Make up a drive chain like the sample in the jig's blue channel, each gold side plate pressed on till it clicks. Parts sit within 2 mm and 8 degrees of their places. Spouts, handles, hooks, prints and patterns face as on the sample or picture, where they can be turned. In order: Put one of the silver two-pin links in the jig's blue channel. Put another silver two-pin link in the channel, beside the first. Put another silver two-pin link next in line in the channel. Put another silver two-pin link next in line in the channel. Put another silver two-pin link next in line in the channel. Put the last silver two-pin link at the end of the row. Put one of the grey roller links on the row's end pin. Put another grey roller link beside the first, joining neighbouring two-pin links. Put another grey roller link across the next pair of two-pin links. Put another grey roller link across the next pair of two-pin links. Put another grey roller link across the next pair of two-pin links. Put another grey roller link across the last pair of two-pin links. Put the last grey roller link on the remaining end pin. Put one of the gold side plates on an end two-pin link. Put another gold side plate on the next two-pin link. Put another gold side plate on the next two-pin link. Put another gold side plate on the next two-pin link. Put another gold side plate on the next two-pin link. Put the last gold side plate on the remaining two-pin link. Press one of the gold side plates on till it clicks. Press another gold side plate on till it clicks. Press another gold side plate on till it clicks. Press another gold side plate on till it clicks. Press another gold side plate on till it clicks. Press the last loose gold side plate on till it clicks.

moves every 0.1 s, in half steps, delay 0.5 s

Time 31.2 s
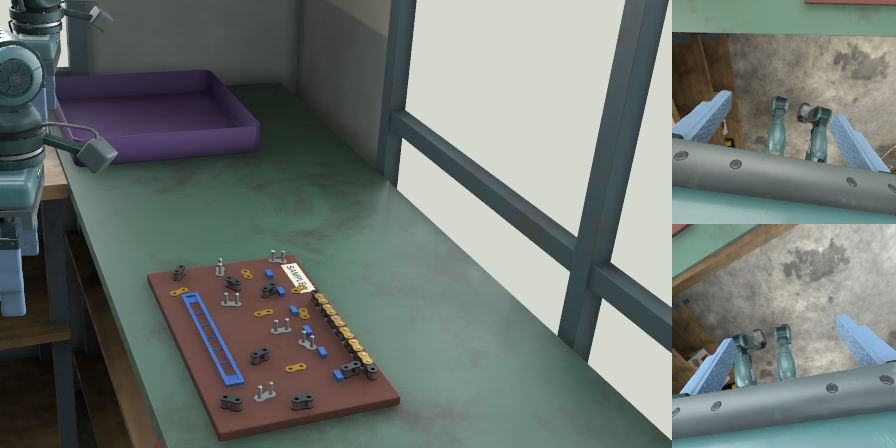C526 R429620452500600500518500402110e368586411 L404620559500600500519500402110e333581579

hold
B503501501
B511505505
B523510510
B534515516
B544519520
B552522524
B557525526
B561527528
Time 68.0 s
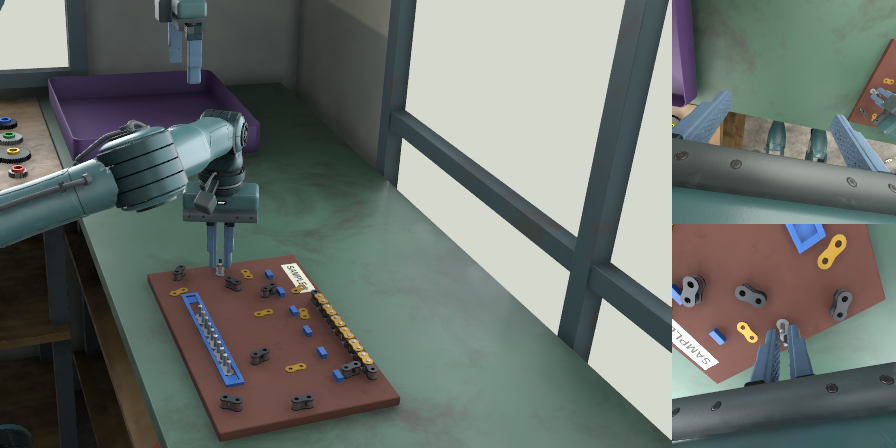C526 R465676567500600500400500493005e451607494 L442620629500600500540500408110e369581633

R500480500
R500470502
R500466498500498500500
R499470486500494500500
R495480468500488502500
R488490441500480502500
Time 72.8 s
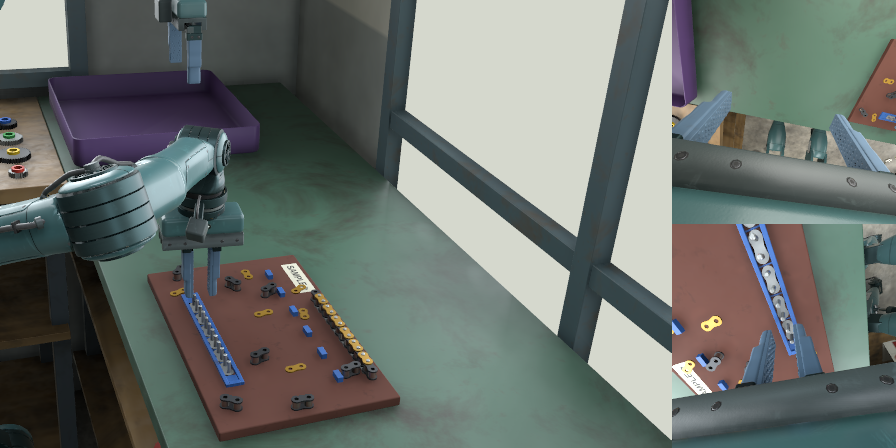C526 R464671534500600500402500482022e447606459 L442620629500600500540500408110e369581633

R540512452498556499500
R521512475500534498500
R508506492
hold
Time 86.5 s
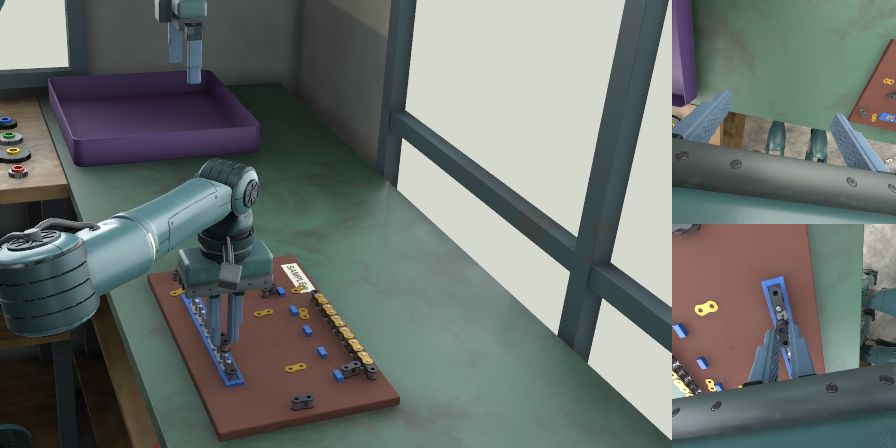C526 R474671506500600500407500462013e439614439 L442620629500600500540500408110e369581633

R500506498
R500510498
R500510500
R500512500
R500512500e500496502
R500512500
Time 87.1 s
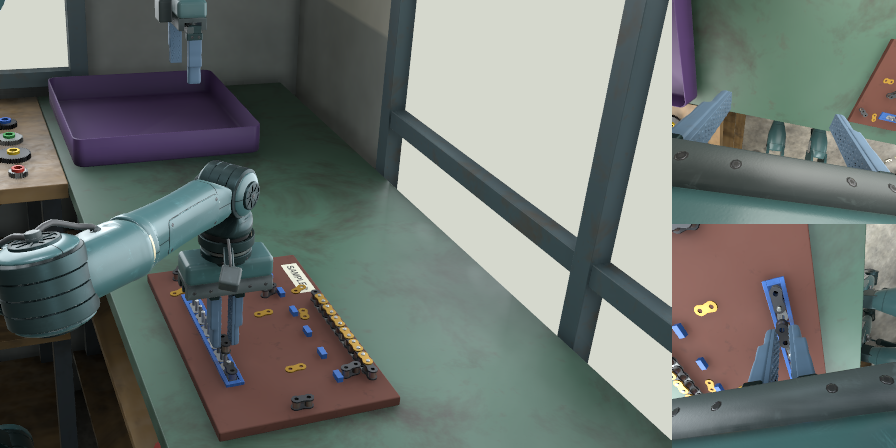C526 R474671506500600500408500462013e439614439 L442620629500600500540500408110e369581633

R500512500
R500512500
R498506499
R498502499
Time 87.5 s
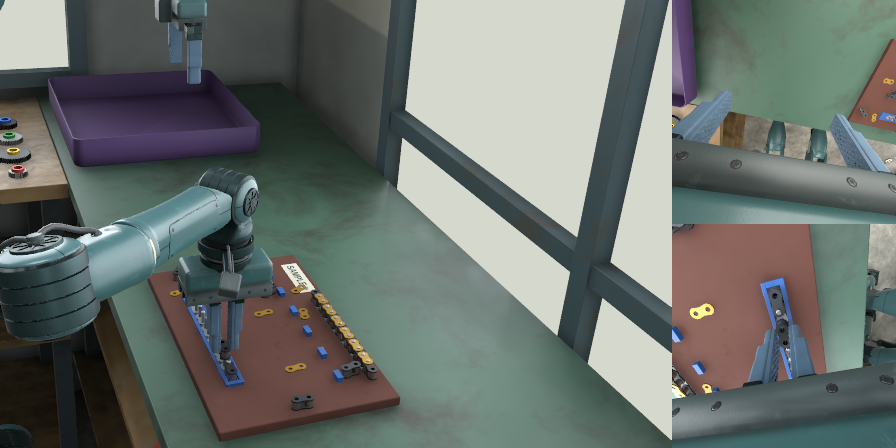C526 R474673506500600500407500462013e439615439 L442620629500600500540500408110e369581633

R498504500
R500506500
hold
hold
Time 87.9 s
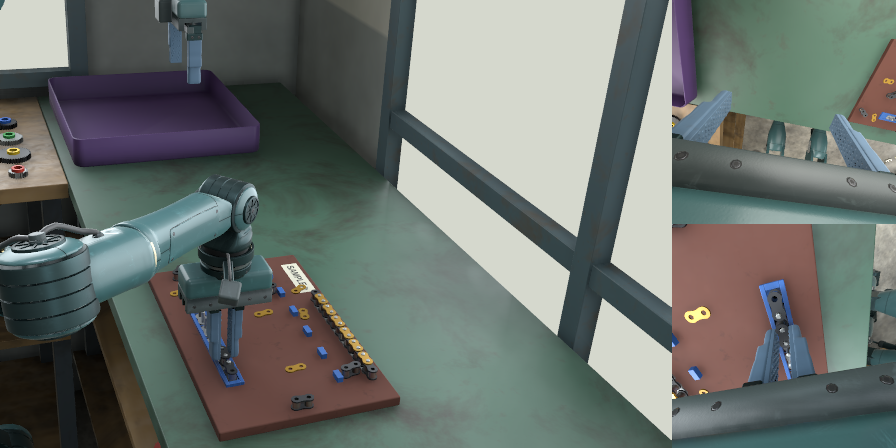C526 R474676506500600500408500462013e439615439 L442620629500600500540500408110e369581633

R500502500498500500510
R500502500498500500506
hold
hold
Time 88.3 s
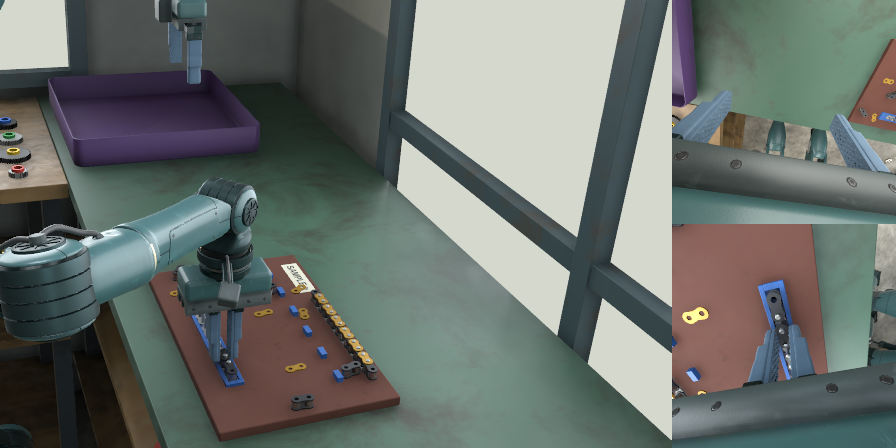C526 R474676506500600500408500462013e439615439 L442620629500600500540500408110e369581633

R500492500
R500480500
R506470499500506500503
R520474499500520500500
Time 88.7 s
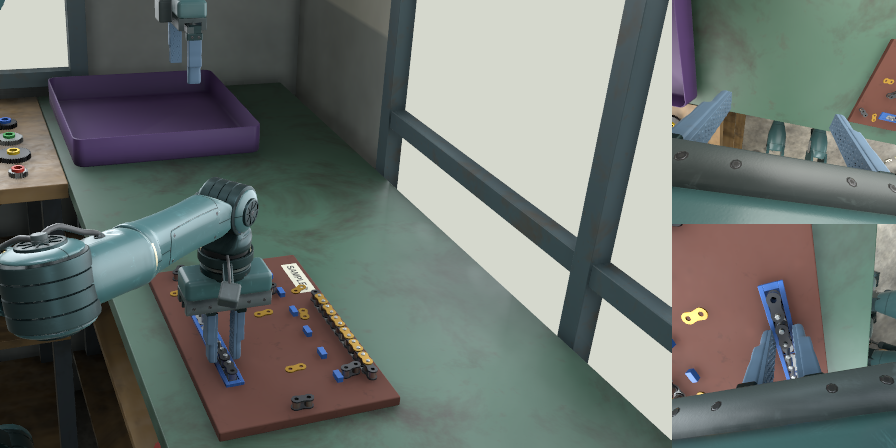C526 R474677506500600500408500462019e439615439 L442620629500600500540500408110e369581633

R545482498500542500500
R575488495500570500500
R599492493500590500500e525484547
R609496493500596498500
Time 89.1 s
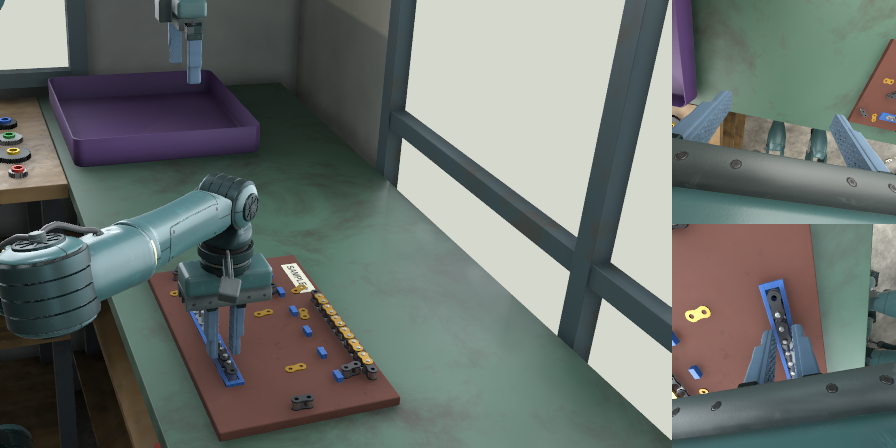C526 R474674506500600500407500462020e439614439 L442620629500600500540500408110e369581633

R612498495500596498500
R611502493500598498500
R603506494498590499500
R575512495498568499500
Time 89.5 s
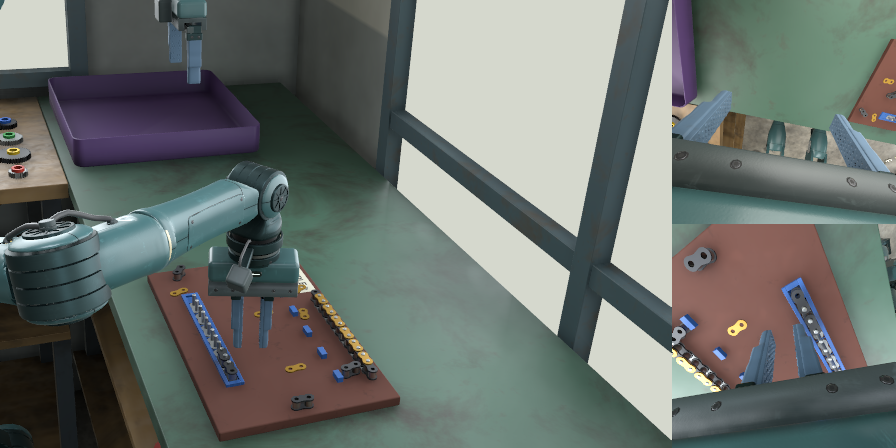C526 R485670505499600500400499499022e441613442 L442620629500600500540500408110e369581633

R543512498500544498500
R518508498
R506502501500506498500
hold
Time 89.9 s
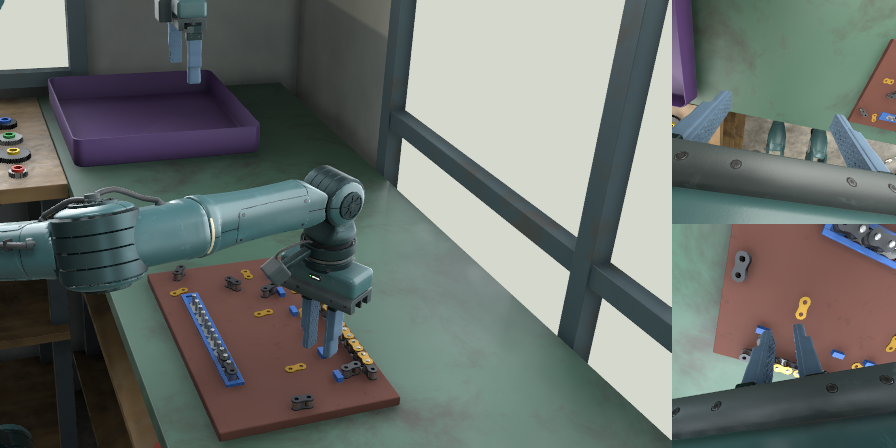C526 R510670504499600500427499569022e449612460 L442620629500600500540500408110e369581633

R500500500
R500504500
R499512502
R497520505
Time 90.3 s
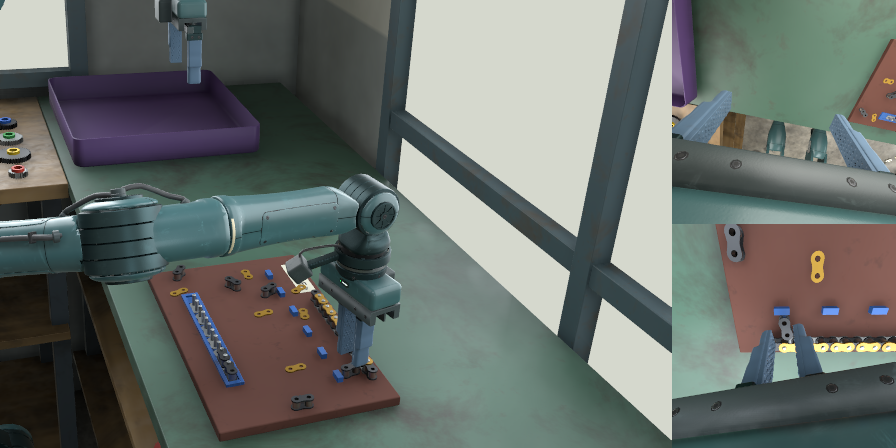C526 R516672504500600500442500582022e452614464 L442620629500600500540500408110e369581633

R499524502
R500522500500500500478
R500514500
R500506500
